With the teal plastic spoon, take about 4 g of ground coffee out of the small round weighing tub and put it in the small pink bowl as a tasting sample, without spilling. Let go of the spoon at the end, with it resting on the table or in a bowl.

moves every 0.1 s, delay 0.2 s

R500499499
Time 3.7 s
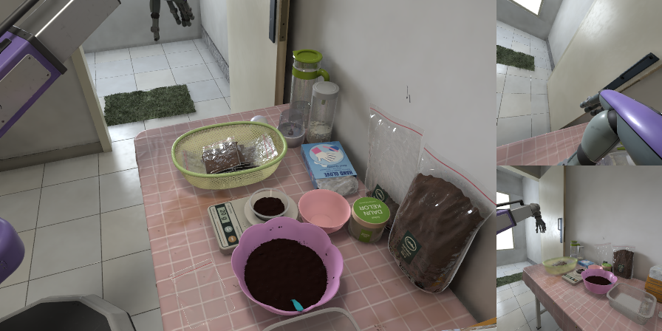C541 R443596506500600500545500589093t515490622i521603619m504605623r487605619l472601598e419557461

hold
Ri501500500r500493502l500498501
Ri502500500m501500500r500464501l501481507
Rm502500500r501442485l504457503
Ri502500500m502500500r503438464l509439482
Rr504460461l509450468
Rr503482471l507473470
Rr501495487l503492483
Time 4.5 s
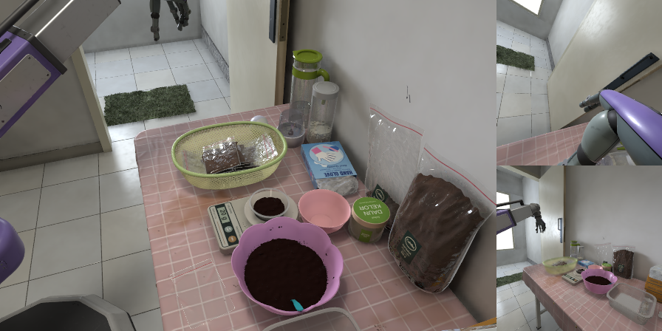C541 R443596506500600500545500589093t515490622i523603619m506605623r488549608l475560603e419557461

Rr500498494
R503502492500501499500t500504500i500497501m500496500l501499497
R509506480499503498500t500507500i500494502m500493500r500500498
R515510466498506496500t500510500i500491503m500490500
R519513457497508495500t500511500i500492502m500489500
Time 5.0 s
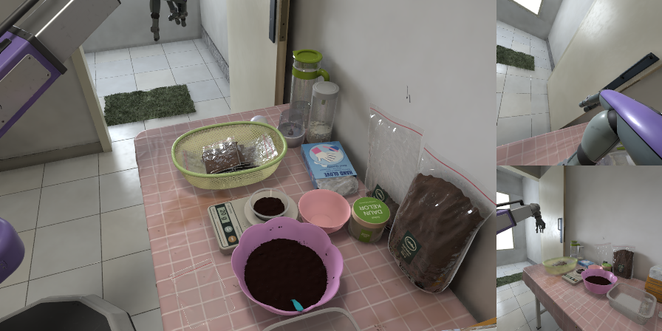C541 R443597505500600500546500589093t515491622i524603619m506604623r491531579l481532572e419557461

R521515453497508494500t500511500i500491502m500489500
R522516452497508494500t500512500i500491501m500489500
R522516452496509494500t500510500i500489501m500489500
R521516452496509495500t500508500i500489500m500488500
R522516452496509495500t500506500i500489500m500488500
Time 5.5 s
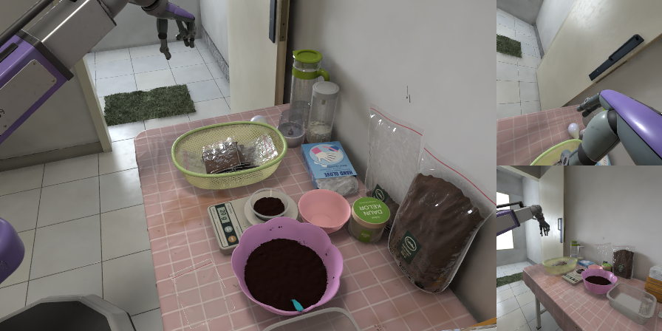C541 R452604485508600495556499583067t515507622i524590623m506588623r491531578l481532571e420564445

R523516452495508495500t500505500i500489500m500488500
R522516453495508495500t500505500i500489500m500489500
R522516453495509495500t500506500i500489500m500495500
R522515452495509495500t500507500i500495500m500495500
R522515453495509495500t500508500i500496500m500497500
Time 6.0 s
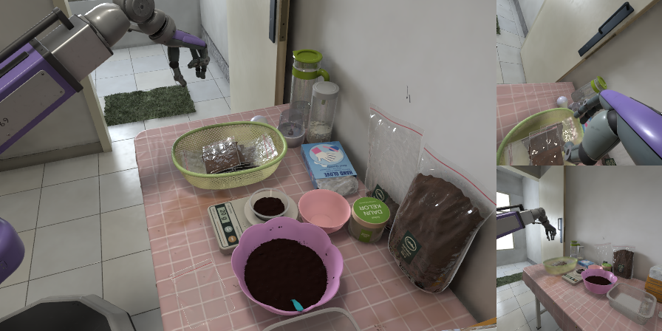C541 R463612460515598486567500574039t515517622i524573623m506570623r491531578l481532571e422572429

R522516453494508495500t500509500
R522517453494508495500t500505500
R522516453494508496500t500501500m500499500
R522516453495509496500t500505498i499496499m500497499r500500498l501500499
R523516453495509496500t500502500i500499500m501500500r500500499l501500500
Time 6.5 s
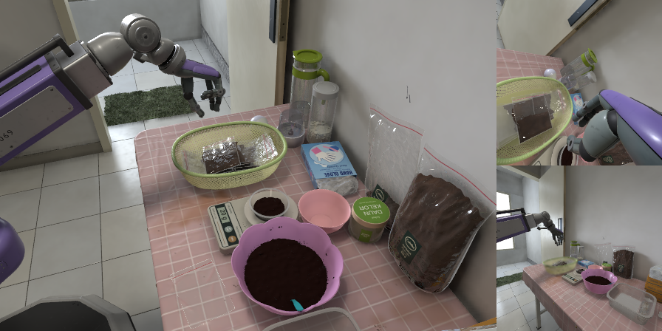C541 R474620436520595476578500563023t515528622i524565623m506565623r491531578l481532571e425580415

R523516453494509496500
R523516454494509496500m500501500
R522516454494509496500i500501500
R522516453494508496500
R523516453493508497500
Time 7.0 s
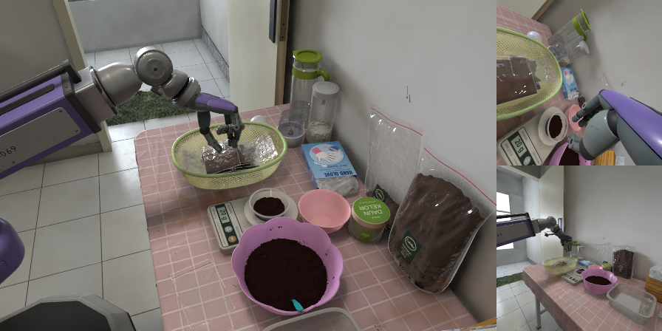C541 R486629412521591464586500551020t515530622i524564623m507565623r491531578l482532570e431588403

R523516454493508497500
R523516455494509497500
R522516456494508497500
R521516457494508498500
R520515458494508498500
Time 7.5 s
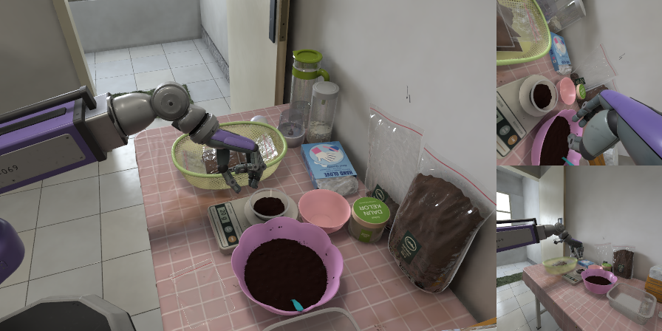C541 R496637388519586452593500538020t515530622i524565623m506565623r491531578l482532570e438596392

R520514459494508498500
R520513462494507498500
R519513463495507498500
R518512465495506498500
R517512466495506498500
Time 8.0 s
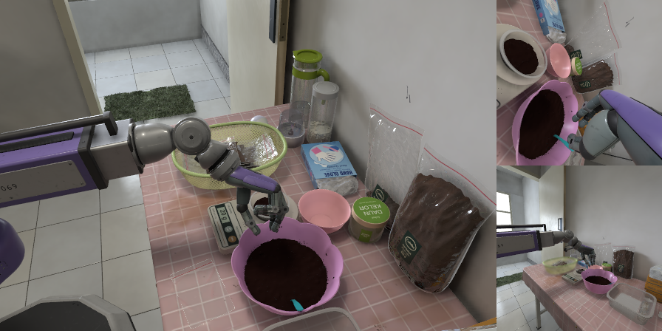C541 R506644366515580442597500525020t515530622i524565623m506565623r491531578l482532570e448604381

R516511468495506499500
R516511469495506499500
R514509474496505499500
R511507479497504499500
R507504486498502500500
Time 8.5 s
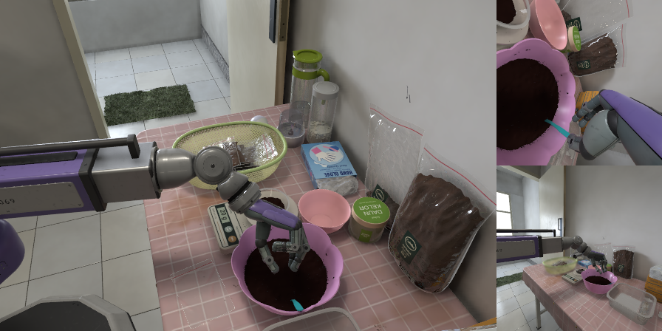C541 R515650349509575434599500514020t515530622i524565623m506565623r491531578l482532570e458611373

R504502491498501500500
hold
hold
hold
hold
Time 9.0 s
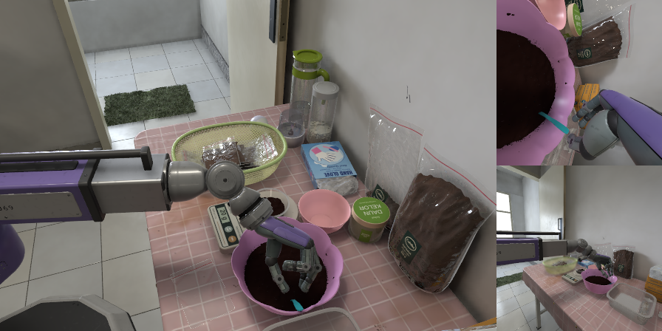C541 R518653342507572431599500510020t515530622i524565623m506565623r491531578l482532570e462614369

hold
hold
R499499500
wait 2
R500500501
R500505502500500499500
R501510504
R501515504500500498500
R501518504500500498500
R501518503
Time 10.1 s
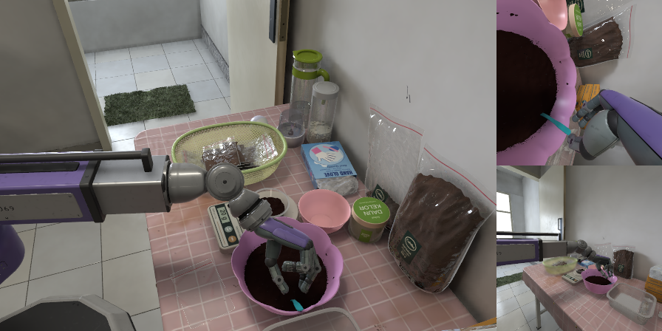C541 R518655342508572431599499510020t515530622i524565623m506565623r491531578l482532570e462616370

R500517502500500499500
R500514501
R500513500
R500510500
R500509499
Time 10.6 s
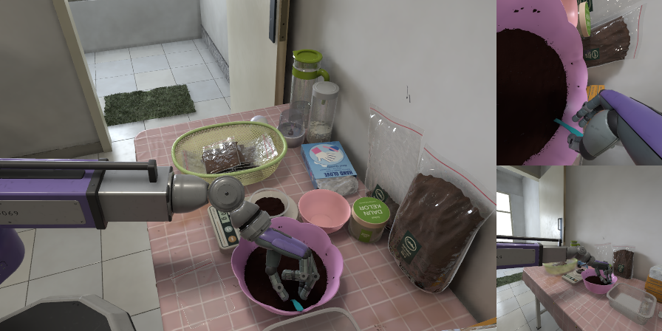C541 R519664343509572431599497510020t515530622i524565623m506565623r491531578l482532570e462624371

R500507499
R500505499
R500502499
hold
hold
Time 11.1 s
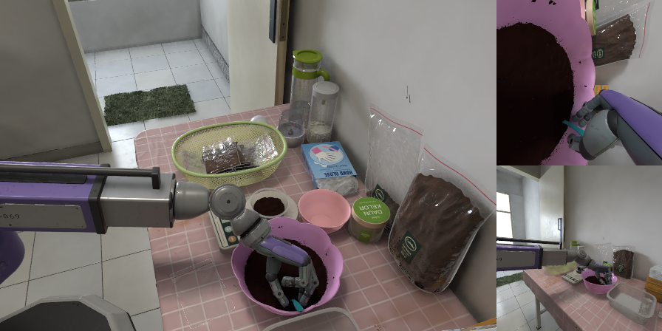C541 R519668343509572431599497510020t515530622i524565623m506565623r491531578l482532570e462627371

hold
Rt500506500i498495499m499497500
Rm499495498
Rt500506499
Rt501507499i499495499m499495498
Rt501507499i500495499m499495498
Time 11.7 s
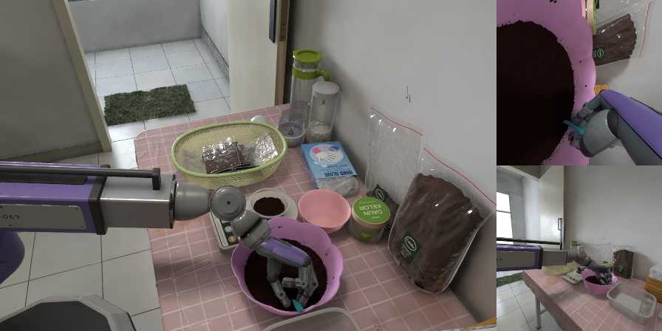C541 R519668343509572431599497510011t515535622i522561622m505561622r491531578l482532570e462628370

Rt501507499i500495499
Rt501509498i500495499m500496498
Rm500496498
Rt500509497
Rt500510497m500496498
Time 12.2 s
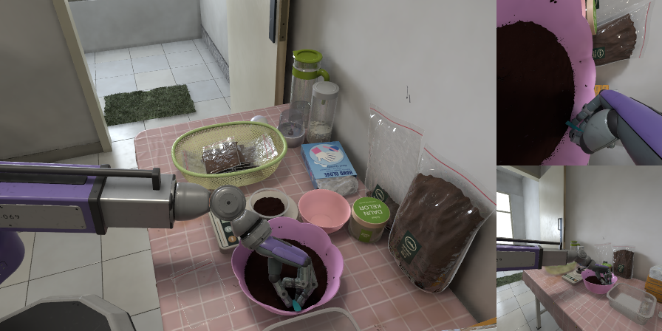C541 R519668343509572431599497510005t516538623i522557622m504558620r491531578l482532570e462628370

hold
Rt499511496
hold
hold
hold
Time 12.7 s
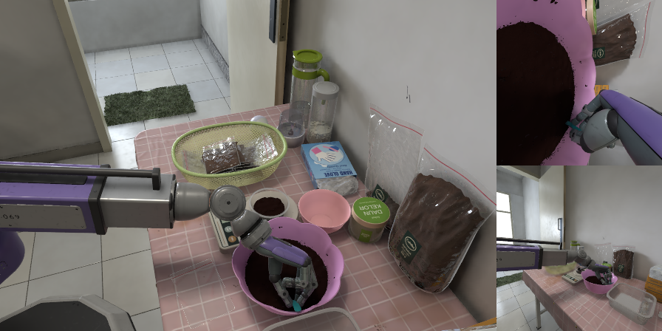C541 R519668343509572431599497510004t515539623i522557622m504558620r491531578l482532570e462628370

hold
hold
hold
hold
hold
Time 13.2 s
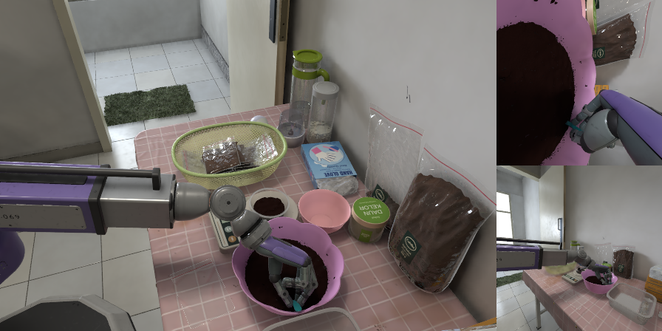C541 R519668343509572431599497510004t515539623i522557622m504558620r491531578l482532570e462628370

hold
hold
hold
hold
hold
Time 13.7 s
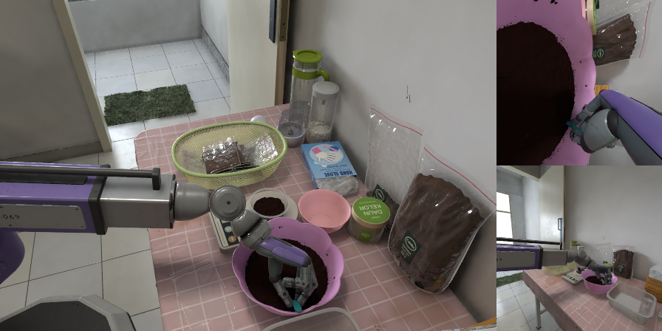C541 R519668343509572431599497510004t515539623i522557622m504558620r491531578l482532570e462628370

hold
hold
hold
hold
hold
